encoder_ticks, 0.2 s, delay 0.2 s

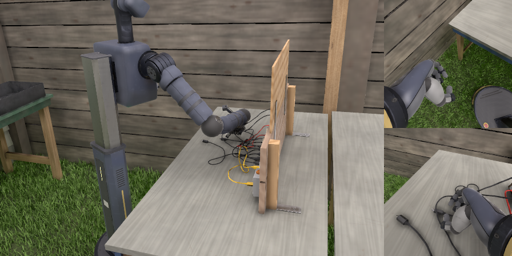R joints 15 44 -29 87 83 -51 -13, 485 -220 31, -23 44 -87, 90 44 -1, 14, tips 17 27 106, 17 67 108, 6 43 74, -10 40 66, -21 39 59. L joints -3 40 18 125 57 -100 28, 388 332 190, -26 -33 -91, -95 -8 31, 14, tips 17 -27 106, 17 -67 107, 7 -43 74, -10 -40 66, -21 -39 60. Torso joints 784. Base. Camera -826 -1468 828, 60 71 -38, 75 -66 -5
2214,2552,1713,3040,2998,1473,1899,14,17,27,106,17,67,108,6,43,74,-10,40,66,-21,39,59,2008,2503,2254,3467,2698,913,2367,14,17,-27,106,17,-67,107,7,-43,74,-10,-40,66,-21,-39,60,784,0,0,2048

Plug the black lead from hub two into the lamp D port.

2211,2546,1709,3038,2995,1475,1893,14,17,27,106,17,67,108,6,43,74,-10,40,66,-21,39,59,2008,2503,2255,3467,2698,913,2367,14,17,-27,106,17,-67,107,7,-44,74,-10,-40,66,-21,-40,59,784,0,0,2048
